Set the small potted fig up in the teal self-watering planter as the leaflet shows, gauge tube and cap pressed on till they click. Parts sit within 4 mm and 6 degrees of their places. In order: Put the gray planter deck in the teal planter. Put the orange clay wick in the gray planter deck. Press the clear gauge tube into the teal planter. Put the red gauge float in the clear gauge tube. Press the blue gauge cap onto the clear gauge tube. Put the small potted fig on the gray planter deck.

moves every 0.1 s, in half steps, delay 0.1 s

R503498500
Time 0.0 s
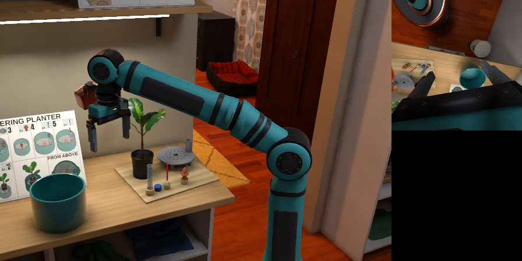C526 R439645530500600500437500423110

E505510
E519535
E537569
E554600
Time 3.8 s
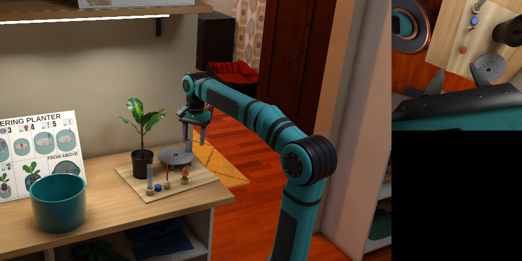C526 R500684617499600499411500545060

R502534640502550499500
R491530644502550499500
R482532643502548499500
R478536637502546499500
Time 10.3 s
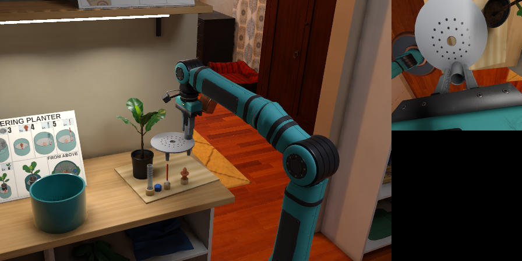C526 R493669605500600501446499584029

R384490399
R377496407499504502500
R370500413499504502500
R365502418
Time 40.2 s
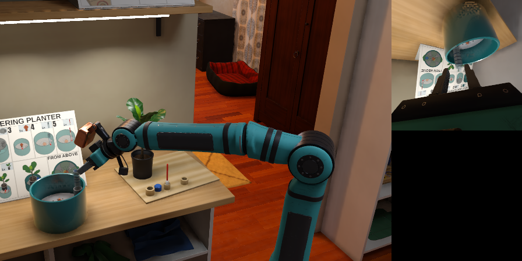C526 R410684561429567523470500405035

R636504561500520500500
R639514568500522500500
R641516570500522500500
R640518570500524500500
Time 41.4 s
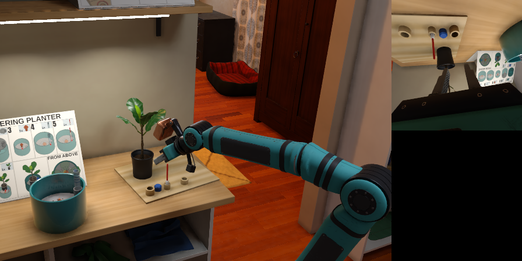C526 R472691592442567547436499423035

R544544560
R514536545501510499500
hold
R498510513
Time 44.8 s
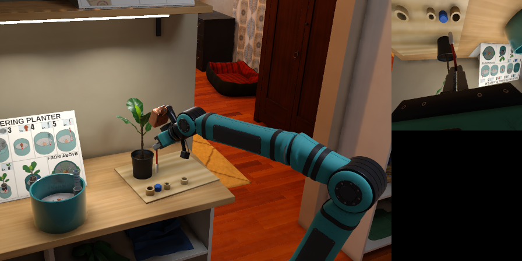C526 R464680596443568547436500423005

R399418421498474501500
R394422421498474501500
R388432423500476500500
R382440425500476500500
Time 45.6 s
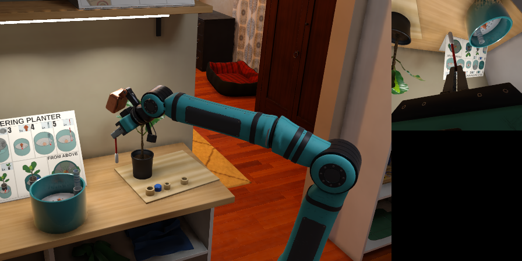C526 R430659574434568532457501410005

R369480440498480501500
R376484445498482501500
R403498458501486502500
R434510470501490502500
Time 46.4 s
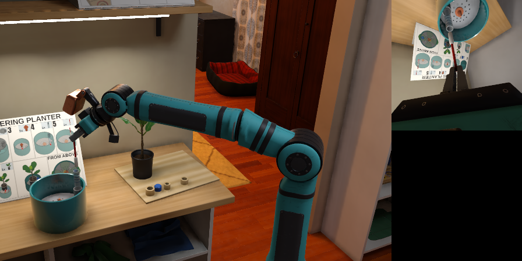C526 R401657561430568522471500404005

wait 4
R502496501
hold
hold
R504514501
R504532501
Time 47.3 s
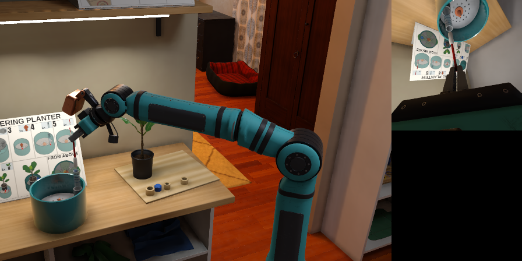C526 R401657561429568521471500404005

R504556501
R504572501
R504584499
R504588499
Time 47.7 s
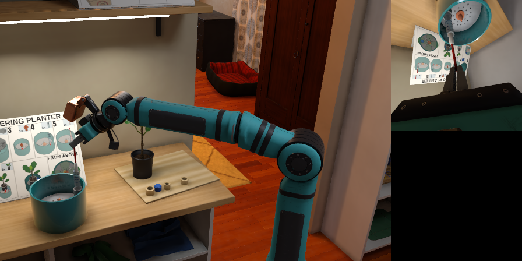C526 R401665561429568521471500404005

R504584499
R504578499
R504564499
R502550499
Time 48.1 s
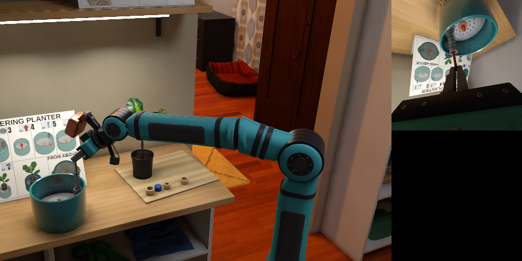C526 R401678561429567522471500404005

R502530499
R502516501
hold
hold
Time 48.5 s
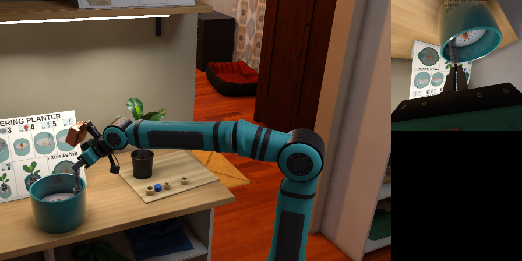C526 R401685561429567522471500404005

hold
R502498499500500500540
R502498499500500500540
R502496499500500500540
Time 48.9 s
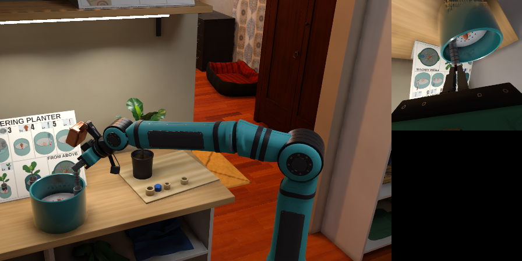C526 R401685561429568521471500404017

R504496499500500500523
hold
hold
R504494499
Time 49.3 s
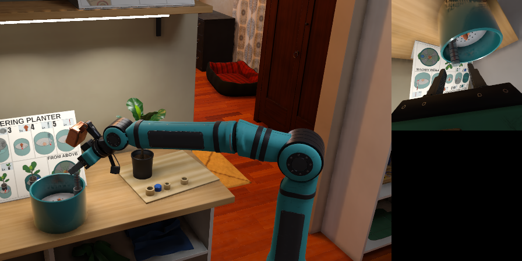C526 R401685561430568521471500404050

R513480496
R529462493
R558452499500498500500
R585456510500494500500
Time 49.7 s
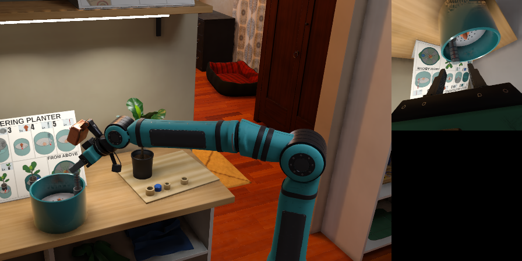C526 R403682560430568521471500404050

R605486529500490500500
R613516544501486502500
R617542555501482502500
R619552560500482500500
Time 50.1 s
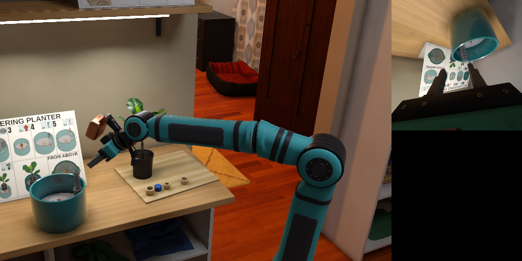C526 R418680565428567518476500403050

R619554563500480500500
R619556566500480500500
R617558567500476500500
R613558570500474500500
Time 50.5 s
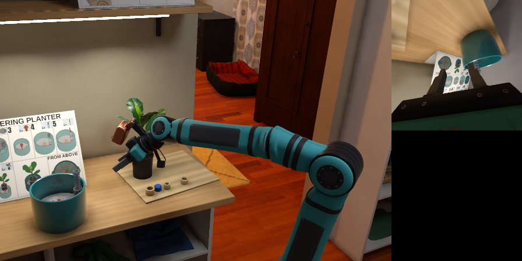C526 R436689575426567510487500401050

R611556572500472500500
R610558576500470500500
R609558577500466500500
R606558580500464500500
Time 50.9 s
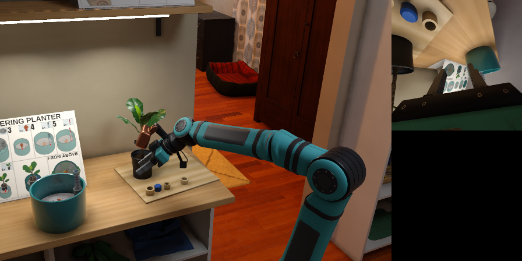C526 R453698586426567498502500400050

R605558580500462498500
R599562579500462498500
R577574568500466498500
R551586551500472498500
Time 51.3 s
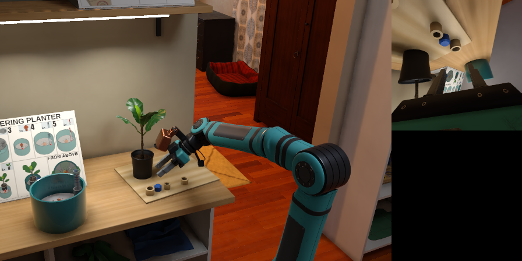C526 R469707598427567484521500402050

R520582527500480498500
R497568510
R492544500
hold
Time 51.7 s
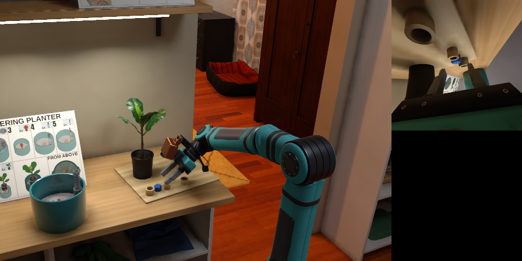C526 R472719603429567477532500405050

R497508497
hold
hold
hold
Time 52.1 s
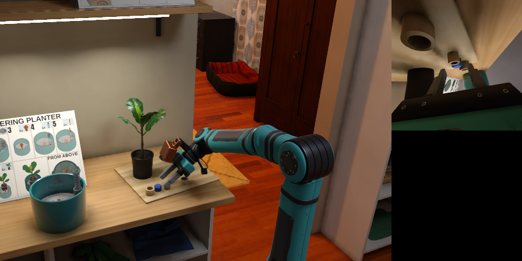C526 R472722603430567476532500405050

hold
hold
hold
R499498497
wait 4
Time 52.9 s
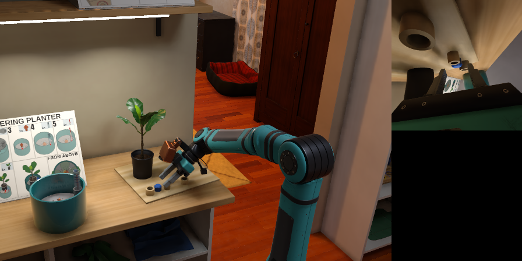C526 R471722603430567476532500405050

R488512492500500500493
R475524487
R467530485500500500493
R468528487
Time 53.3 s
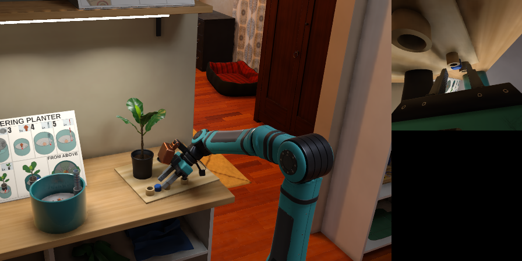C526 R469724602430567476532500405036

R480518491500500500493
hold
R497502497500500500493
hold
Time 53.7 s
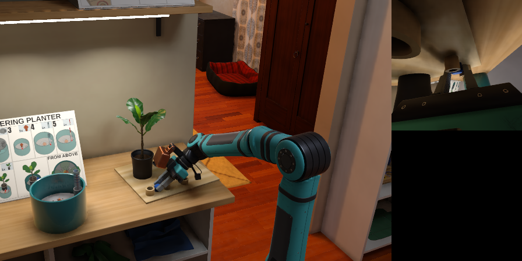C526 R466727601430567476532500405028

R501498498500500500493
R501498498500500500504
R501494498500500500490
R501474498
R496450494500502500500
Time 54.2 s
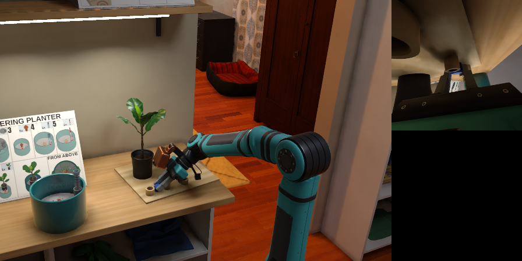C526 R466727601430567476532500405028

R481422481502508501500
R463402465502516501500
R446392445501524503500
R435390432499530502500
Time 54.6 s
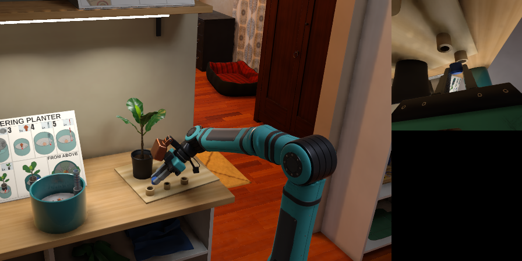C526 R462716598429568480528500404028

R426390427499532502500
R423392423500534502500
R418394423500534502500
R415396422500534502500
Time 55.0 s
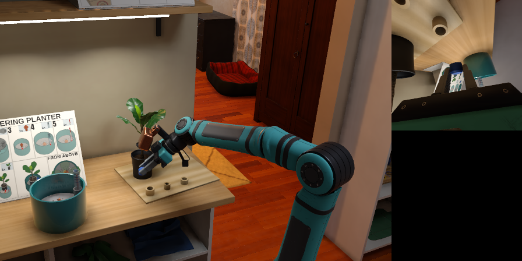C526 R451700587427568492511500401028

R408404424502534502500
R399414426500532502500
R386426431500530504500
R376440434500528504500
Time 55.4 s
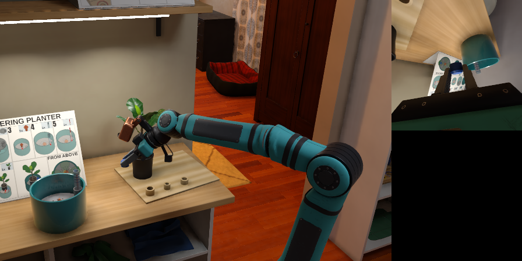C526 R437686576427568505493500400028

R368454438500526504500
R363466441500522502500
R365474446500520502500
R372484450500518502500
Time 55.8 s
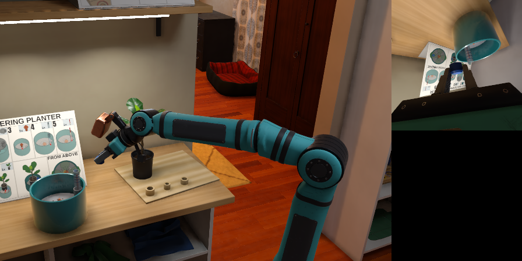C526 R417679567428568515479500402028

R403504462500514502500
R436520475500510502500
R470522488
R488514493
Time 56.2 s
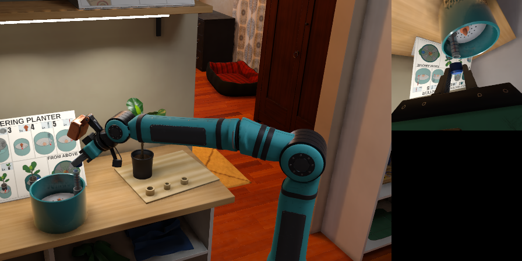C526 R402680561429567521472500404028

hold
hold
hold
hold
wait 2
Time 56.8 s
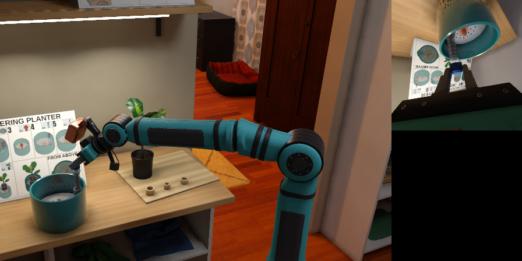C526 R400681561429567521471500404028

R504498501
R505498503
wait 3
R502504499
R502510499
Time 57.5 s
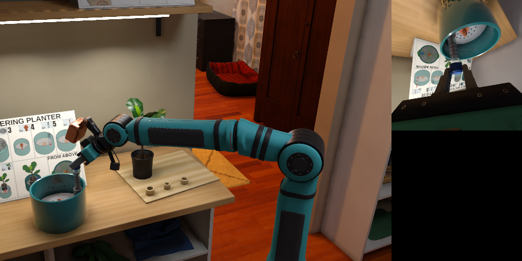C526 R401682561429567521471500404028

R502518499
R504520499
R504520499
R504518499
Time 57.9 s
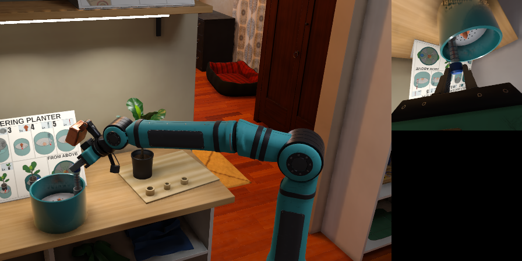C526 R401684561429567521471500404028

R502518499
R502518499
R502514499
R502510499
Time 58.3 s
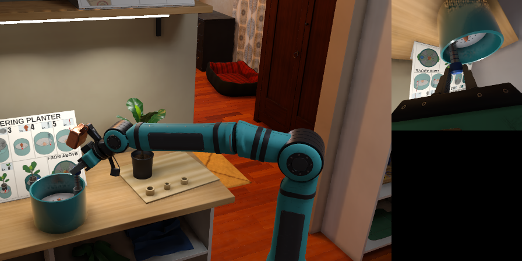C526 R401687561429567521471500404028

R500504500
R500498500
R500496500
hold
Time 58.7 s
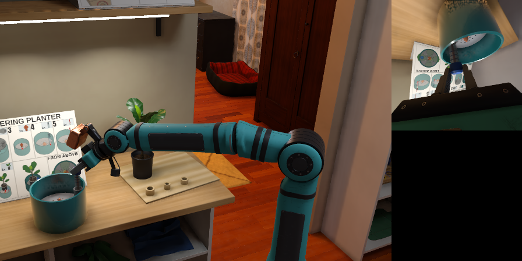C526 R401687561429567521471500404028

hold
hold
R504496499500500500514
hold
hold
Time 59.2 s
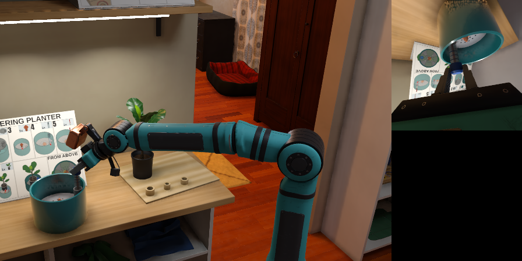C526 R401687561429567521471500404036

hold
R508488500
R522470496
R545454497501506502500
R573448505503514503500
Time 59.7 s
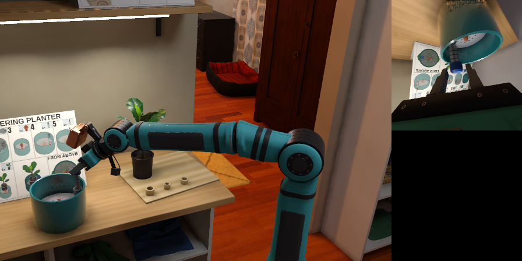C526 R402686561429567521471500404042

R593464524504524505500
R605492546507536508500
R611516560508544510500
R612532566508548510500
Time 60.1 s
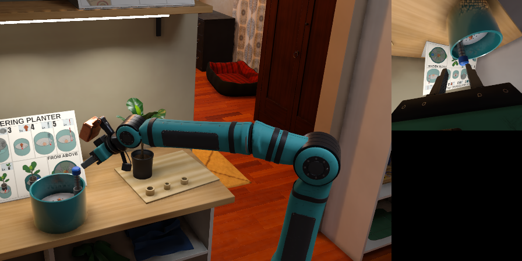C526 R414680563430565529462501408042

R614538569508548512500
R616540570509550511500
R617542572509550511500
R616542575511550512500
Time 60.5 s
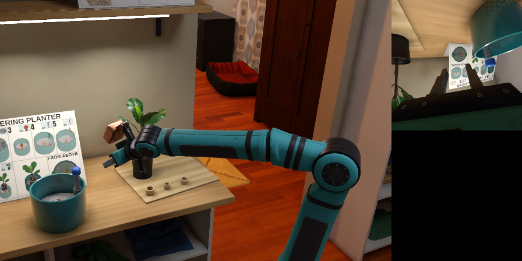C526 R431686574436560549440501420042

R613542582516546515500
R609540592522538520500
R597536595527530524500
R576528590531518525500
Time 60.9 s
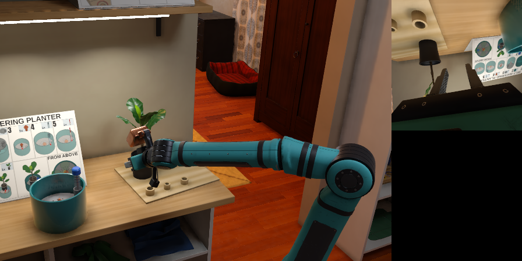C526 R448692586446551567422501437042

R558524583532510524500
R541522580531504522500
R525520583528502519500
R511520587525500517500
